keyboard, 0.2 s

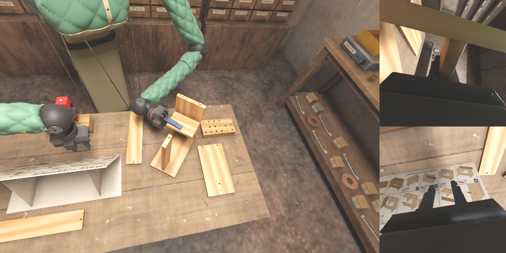R -336 718 302, 0 100 0, 97 0 26, 40. L 47 710 413, 86 0 -50, 0 -100 0, 16. Base. Camera 868, 11 85 51, 99 -13 0

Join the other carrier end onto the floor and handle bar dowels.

L> r11 x16
